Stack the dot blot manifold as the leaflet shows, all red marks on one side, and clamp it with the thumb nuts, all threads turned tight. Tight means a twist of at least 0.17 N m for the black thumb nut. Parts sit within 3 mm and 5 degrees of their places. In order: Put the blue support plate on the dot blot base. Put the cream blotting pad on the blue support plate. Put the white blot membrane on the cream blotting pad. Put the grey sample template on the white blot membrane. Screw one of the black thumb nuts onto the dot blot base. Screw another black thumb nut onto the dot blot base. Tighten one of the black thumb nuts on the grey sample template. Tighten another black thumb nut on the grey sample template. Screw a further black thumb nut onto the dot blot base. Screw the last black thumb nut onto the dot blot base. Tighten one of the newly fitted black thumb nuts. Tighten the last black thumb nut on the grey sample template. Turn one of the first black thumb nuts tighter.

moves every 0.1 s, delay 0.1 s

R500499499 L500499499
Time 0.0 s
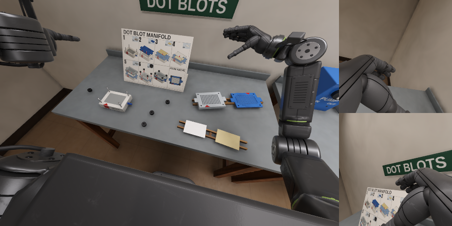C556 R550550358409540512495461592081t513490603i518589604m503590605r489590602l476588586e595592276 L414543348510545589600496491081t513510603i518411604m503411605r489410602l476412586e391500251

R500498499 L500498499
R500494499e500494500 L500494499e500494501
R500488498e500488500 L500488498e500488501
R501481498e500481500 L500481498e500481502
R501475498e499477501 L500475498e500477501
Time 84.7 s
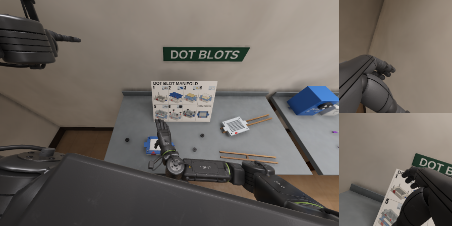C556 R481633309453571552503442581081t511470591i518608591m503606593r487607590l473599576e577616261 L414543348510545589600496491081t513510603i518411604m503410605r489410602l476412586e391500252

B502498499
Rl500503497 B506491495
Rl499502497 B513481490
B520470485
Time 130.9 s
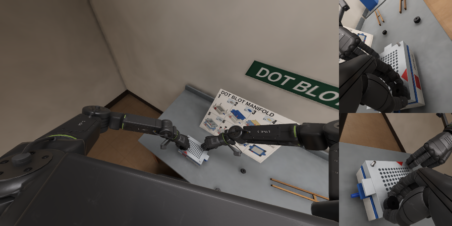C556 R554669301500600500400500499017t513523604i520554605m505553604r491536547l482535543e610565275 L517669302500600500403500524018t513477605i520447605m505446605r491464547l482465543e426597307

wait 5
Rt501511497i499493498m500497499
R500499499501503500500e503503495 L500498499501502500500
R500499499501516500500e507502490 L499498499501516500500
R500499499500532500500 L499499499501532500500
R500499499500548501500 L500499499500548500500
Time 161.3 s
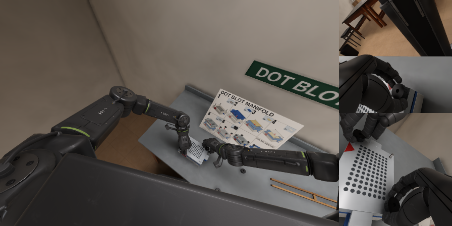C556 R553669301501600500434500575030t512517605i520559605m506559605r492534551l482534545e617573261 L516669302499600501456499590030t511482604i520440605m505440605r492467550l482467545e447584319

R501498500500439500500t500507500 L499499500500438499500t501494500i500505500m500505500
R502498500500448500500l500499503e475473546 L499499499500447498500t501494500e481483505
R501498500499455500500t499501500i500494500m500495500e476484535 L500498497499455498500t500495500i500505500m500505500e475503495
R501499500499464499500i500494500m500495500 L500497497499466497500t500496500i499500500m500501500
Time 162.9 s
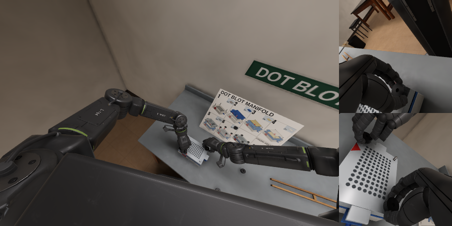C556 R553669301500600499457501590018t511522604i520552605m505553605r492533549l482533545e616576258 L516669302500600500482500598018t513476604i520445605m505445605r492467550l482467545e452586318

R499499498501551500500 L499499499500551500500t499489497r500499498l500499499
R499499499501537500500i499493498r500501499l500501499 L499499499500537500500e537491497
R498499499501522500500 L498499499500521501500t499493498i500503500m500503499l500499499
L498499499501509501500t499491498r499499499l500499499
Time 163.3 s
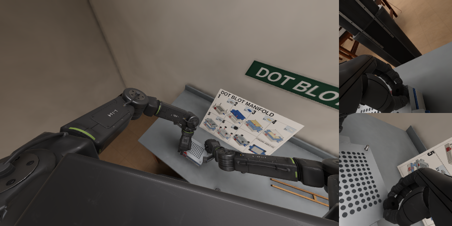C556 R554669301499600500505500600018t513523604i520553606m505553605r492534548l482534543e613585255 L516669302500600499530500595018t513476604i520445605m505445605r492466548l482466544e465584317

Lt499493498
Rr499501499l500501500 Lr499499500
Lr500499500
R498499499500499500500t501506499i499496499m500497499 Lt500496499i500501499m500502499
R498499499500498500500t500501500i500499500m500499500r501499501l500499500 L499499499500498499500t500499500i500500499m500501500r500501500
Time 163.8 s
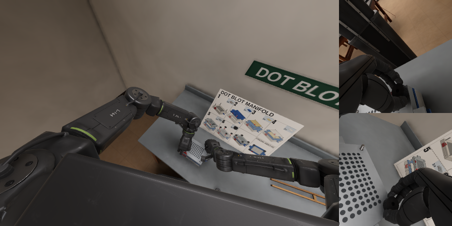C556 R554669301500600500508500600018t513523604i520553606m505553605r491535547l482535543e613586256 L516669302499600500533500595019t512476604i520445605m505445605r492464547l482465543e466584317

R498499499500488500500t500499500i500501500m500501500 L499499498500488499500t500501500i500499500m500499500r500501500
R498499499500468499500t500499500i500502500m500502500e509480503 L499500498500468499500t500501500i500498500m500498500
R499499499500450499500t501498500i500502500m500502500 L498500499500449500500t500502500i500498501m500497500
R499499499500438500500t501497500i500503500m500503500 L498500500500437500500t500502500i500497500m500497500
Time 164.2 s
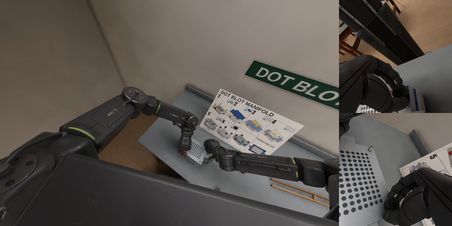C556 R553669301500600500478500598022t513521605i520555606m505556605r493534548l482534543e615581256 L516669302500600501504499600023t512479605i520443605m505443605r492465547l482465543e459584318

R499499499500434500500t500494500i500507500m500505500r500500502l500500501e502459528 L498499500500432500500t501505500i500495500m500496500r500500502l500501501
R499499500500432500500t500496500m500505500r499500503l501499504 L499499500500431499500r500499504l500502504
R501499500500436500500t499507500i500493500m501495500r499500507l501499507 L499499500500434499500t500494500i500505500m500505500r500501508l501502507
R502498500499445500500t500507500i500493500m501495500 L499499500500443498500t500493500i500505500m500505500e476482506
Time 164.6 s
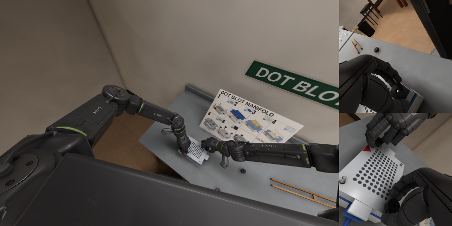C556 R553669301500600501416499554029t513518605i520560606m505559605r492534552l482533547e614568268 L516670302498600501431498572029t513482605i520440605m505440605r492465551l482467547e442582320

R502498500499453500500t500507500i500492499 L499498498499452498500i500505500m500505500e479492501
R501498500499460499500t499501499i499492499m500495500e478487531 L500497496499460498500t500495500i499501500m500501500l500500501e469515488
R500500500499471499500i500496500m500495500 L500498497499471498500t500495500e469527482
R500500500499484499500t499505499i499498500m500499500 Lt501496499i499503500m500503499
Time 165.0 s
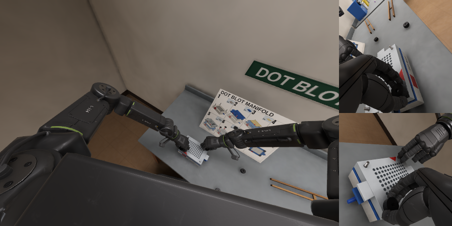C556 R554669301500600500400499507020t513520605i521552606m505553606r492534556l482533550e608562278 L516669301499600500405499530020t511476605i520444606m505443606r492466556l482467550e433584317

R500500499500495499500t500511498i499497498m500500499r500500499l500500499 L499500500t502491497i500505499m500505498r500500498l500500498e490512492
R501500499500503500500t500516496i499495497m500498498r500500497l500500498 L500500500501503500500t502489496i499507498m499508497e498505497
R500500499500516500500t500515496i499493497m500496498 L500500499501516500500t502491497i499506498r500500497l501500498e508496504
R499500500500530500500l501500498 L500500500501530501500t501493498i499504499m500505498l501499498e519490509
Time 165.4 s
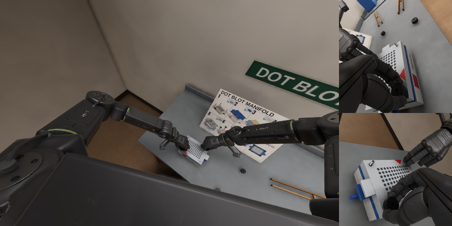C556 R554669301500600500400500507018t513523604i521553605m506554605r492534553l482533549e608562278 L516669302500600500405500530018t512475604i520446605m505444605r492467553l482467548e431587316

R498499500500545500500m499495498r500500498l501500498 L499500500500545501500t501491498m500505498r500500498
R499499500500555500500t502513497r500500498 L500499500499556500500r500500498l500500498
R499499500500561500500r500500498l500500498 L500499499499563499500t499491497i500505498r500500498l500500498
R499499499500564500500 L500499498498566499500t498490497i499506498m500506498r500500498
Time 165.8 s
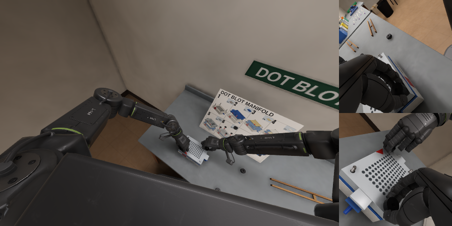C556 R553669302500600500421500562018t512522605i520551605m505553605r492534551l483533547e614568267 L515670302499600501438499578017t514475604i520445605m505444605r492467551l482467546e441586318

R500499499501564500500r500500498l500500498 L500499498499566500500r500500498l500500498
R500499499501562500500 L500498498499563500500t498489497i499505499r500500498e558496498
R500499499501554500500 L500498498500555500500r500499498l500499498
R499499499501544500500t504514496r500501498l500501499 L499498499500545501500e544491497
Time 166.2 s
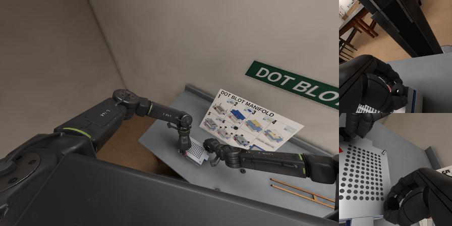C556 R554669301500600499482501598017t512523605i520552605m505554605r492534550l482533545e615581256 L516670302501600500507500600017t513476604i519446605m505445605r492466549l482466544e459586317

R499499499501529500500 L499499499500530501500
Rt503512497l500501499
Rt504513497r500501499l500501499 Lt498488497i500504499m500504499r500499499l500499500
Rt503509498i498495499m500497499
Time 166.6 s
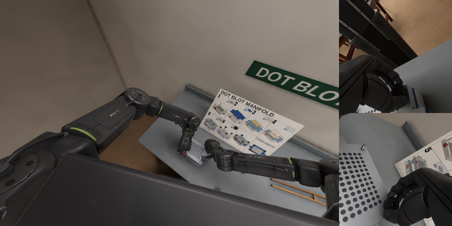C556 R554669301500600500507500600017t513523605i521552605m505554605r492535548l482534544e613586256 L516669302500600500532500595017t513476605i520446605m505445605r492466548l482465543e466584317

hold
Rr499501499 Lt498490497i499503499m500504499
Ri499494498 L499498498501499500500t499496499i500501500m500501500
L500498498501497500500t500501500i500499500m500499500
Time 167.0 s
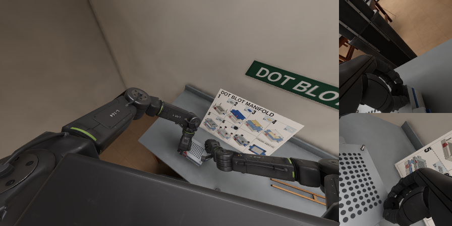C556 R554669301500600500507500600018t513523605i520553606m505554605r491536547l482535543e613586256 L516669302500600500532500595018t513476605i520446605m505445606r492465547l482465543e466584317

L500498498501483500500t500501500i500499500
L499499498500467500500t500502500i500498500m500498500
L499499499500453500500t500502500i500498500m500497500
Rt502510497i499493498m500496498 L498500499500448500500t500505500i500495500m500495500r500501501l500501501
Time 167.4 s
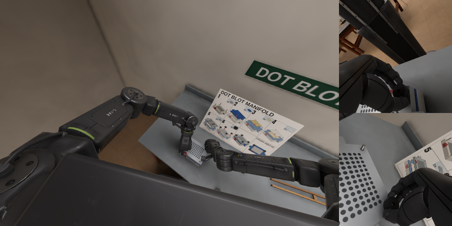C556 R554669301500600500507500600018t513523605i520553606m505554605r491536547l482535543e613586256 L516669301500600501502499600023t513479605i520444605m505443606r492465547l482465543e458585318

L498499500500445500500t500505500i500495500r500500503l500500502
Rl500501500 L498499499500445499500t500496500i500503500m500503500r500501508l501502507e457494504
L499499500500445499500t500492500m500505500l501502506
L499500500500447499500m500506500
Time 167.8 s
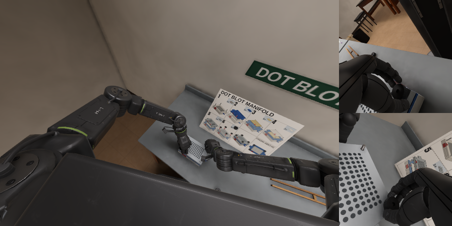C556 R554669301500600500507500600018t513523604i520552605m505554605r491536547l482535543e613586256 L516669302499600501442499581023t513478605i520444605m505442606r492466554l482467549e444583320

L499499499500460499500t500493500i500506500m500506500
L499499498499477498500t500499500i500501500m500506500
L499499498499492499500t501495498i499502499m500502499
L499500498500501500500t503490497i499503499m500503498r500500499l500500499
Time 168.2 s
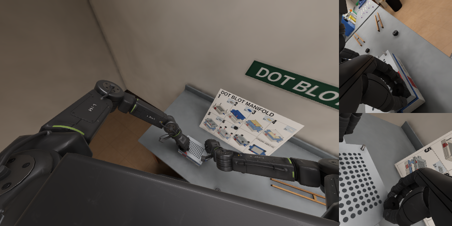C556 R554669301500600500507500600018t513523604i520552605m505554605r491536547l481535543e613586256 L516669302500600500417500555019t511477605i520445606m505446606r492466555l482467550e440579321

L499500499500512500500t504485496i499505498m500504497r500500497l500500498
L499500498500524500500t503488497i499504499m500504498
L499499498500536500500t503488497i499505499m500504498l501500498
L499499498500545500500t502487496i499506498m500505498r500500498l501500498
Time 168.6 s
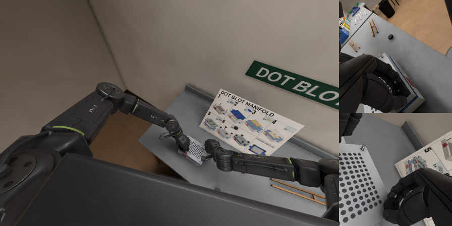C556 R554669301500600500507500600018t513523604i520552605m505554605r491536547l481535543e613586256 L516669302500600501431499573017t512476605i520445605m505446605r492466553l482467548e442582320

Rt502511498 L499499498500551500500t502486496i499507498r500500498
L499499498500553500500r500500498l500500498
Ri499493498 L499499498500552500500r500500498l500500498
Rt502512497m500495499 L499499498500550500500r500500498
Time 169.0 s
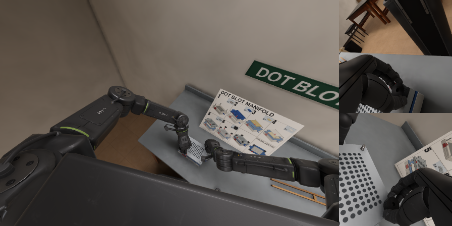C556 R554669301500600500507500600018t513523605i520552605m505554605r491536547l481535543e613586256 L516669301500600501485500599017t512476605i520445605m505446605r492466550l483467545e454584319

L498499498500544501500
L498499498500536501500r499499498l500499499
Ri498492498 L498499498500523501500
hold
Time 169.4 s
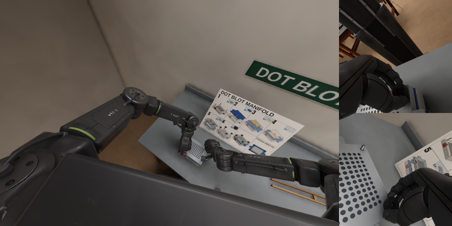C556 R554669301500600500507500600017t513523605i520552606m505554605r491536547l481535543e613586256 L516669301500600500529500596017t513476605i520446605m505447605r492466548l482466544e465584317

Ri498492497 L498499499501504500500
Lt500486496r500499499l500499499
hold
Rt502510497i499494498m500496498 Lt499488497i500505499m500503499
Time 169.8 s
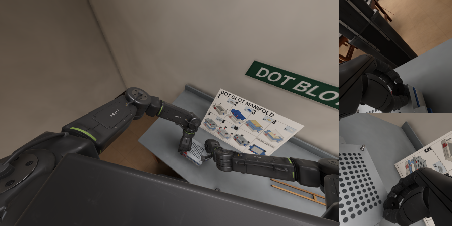C556 R554669301500600500507500600017t513523605i520552605m505554605r491536547l481535543e613586256 L516669301500600500533500595017t513476605i520446605m505447605r492465547l482465543e466584317

Rt501504499i500498499m500498499 Lt500496499i500502500m500501500
R498498499500498499500t500499500i500501500m500501500 Lt500501500i500499500m500499500r500501501l500501501
R498498499500482499500t500499500m500501500 Lt500501500m500499500
R498499499500462499500t500498500i500501500m500502500e511477501 L498499499t500501500i500498500m500498500
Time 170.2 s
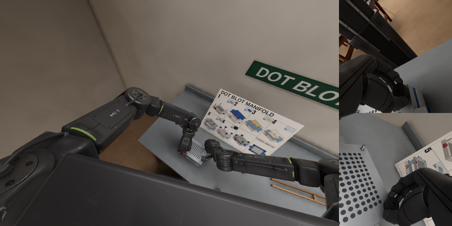C556 R553669301500600500502500600020t513522605i520554605m505555605r491536547l481535543e614585256 L516669301500600500533500595020t513478605i520444605m505446605r492466548l482466544e466584317

R499499499500447500500t500498500i500502500m500502500 Lt500502500i500497500m500497500
R500499499500441500500t500495500i500506500m500505500r500500501l500500501e509463515 L499499499t500505500i500495500m500495500
R500499499500439501500t500489500i500512500m500510500r500500503l500498502 Lt500506499i500495500m500494500r500501502l501501503
R500499500500439500500t500486500i500516500m500514500r500499503l501497503 Lt500504499r500500505
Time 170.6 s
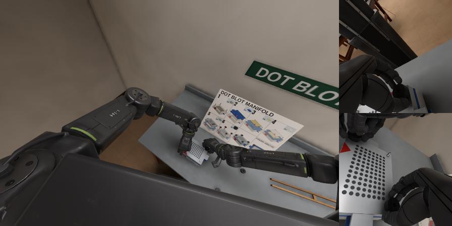C556 R553669301501600500441500581031t513517605i520559605m505560605r491536548l481535544e617574260 L516669301500600501532499595029t513482605i520440605m505441605r492466549l482466544e466584317

R500499500500439500500t500484500i500517500m500517500r500498505l501499503 Lt500501500r500500505
R500498501500441500500t500488500i500514500m501514500r500499503l501500502 Lr500500503
R501499500499457500500r500500503l500500501 Lt500499500r500500502l500500501
R501499499499476499500r500500502l500500501 Lr500500502l500500501
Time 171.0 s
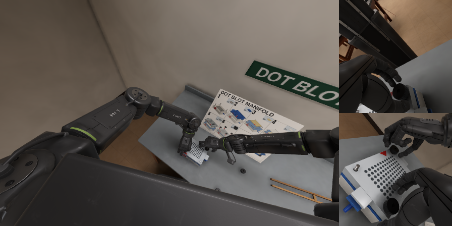C556 R553669301499600501403499526065t513501605i520578606m505578605r491534552l482534547e610563275 L516669301500600500532500595032t513483605i520438605m505439605r492466553l482467547e466584317

R501501498m500501500l500500501 Ll500500501
Rr500500502l500500501 Ll500500501
Rl500500501 Lr500500501l500500501
Rl500500501 Ll500500501
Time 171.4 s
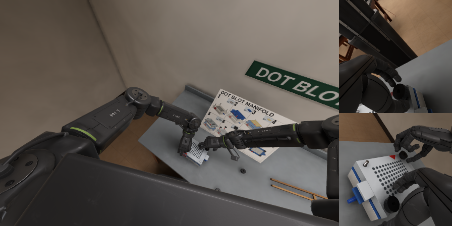C556 R554670301500600501402500519067t513500605i520579606m505579605r491534555l481533548e608562277 L516669301500600501532499595032t513483604i520438605m505439605r492466555l482467548e466584317

Rr500499501l501500501 Ll500500502
Rl501500501
hold
R499500499l500500501
R499503499
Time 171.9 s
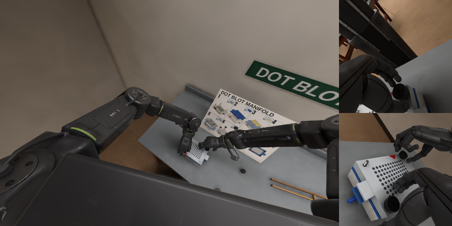C556 R554670301500600500402500519067t513500605i520579606m505579605r491533556l482533549e608562277 L516669301500600501532499595032t513483604i520438605m505439605r492466556l482467550e466584317

R499506499
R499507499
R500509499
R500510499499500499500
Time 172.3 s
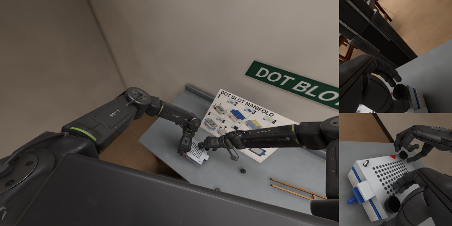C556 R554670302499600501402499519066t513500605i520578606m505578604r491533556l482533550e609564277 L516669302500600501532499595032t513483604i520438605m505439605r492466556l482467550e466584317

hold
hold
hold
R500510499m500501502 L499500501499494500500t500498500i500502500m500501500
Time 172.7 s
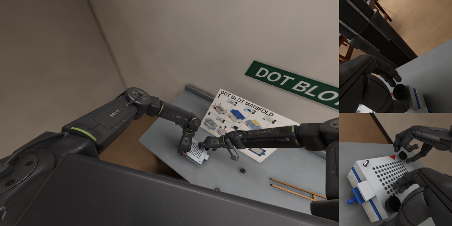C556 R554671302497600500402497519066t513500605i520578605m505578604r491533556l482533550e609565277 L516669302500600501532499595032t513483604i520438605m505439605r492466556l482467550e466584317

R500511499m500502502 L499500501499486500500t500493499i500504499m500503499r500500499l501500499
L498500501500473500500t500498500i500502500m500501500r499500500l501500500
L499500501500461500500t500499500i500503500m500502500r499500500
R500511499 L499499501500453500500t500502500i500504500m500504500r500500501
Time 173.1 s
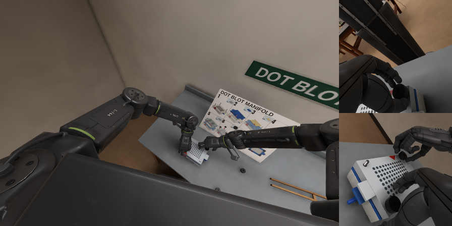C556 R554671302496600501402496519066t513500605i520578605m505578604r491533556l482533550e609565277 L516669302500600501507500600027t512480604i520441605m505440605r491466555l482467550e460585319

Rm500502503 L499499501500452500500t500501500i500505500m500505500
Rm500503503 L499499501500466499500i500505500m500505500
Li500504500m500504500
Lm500499500
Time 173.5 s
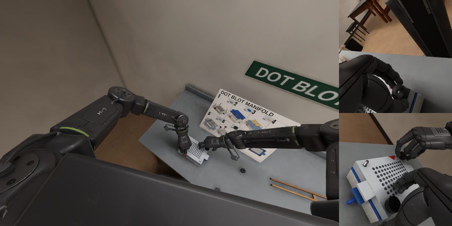C556 R554671302496600501402496519065t513500605i520578606m505577605r491533556l482533550e610565276 L516669302500600500464499593023t512481604i520446606m505445606r492466556l482467550e450585320

Rm500504503 Lt501493499i499503499m500503499r500500499l500500499
Rm500505503 Lt502483496i498508498m500508497r500500497l500500498
Ri499502499 L499500501500501500500t503474491i498513495m499513494
L499500500500507500500t502477492m499511495l501500498
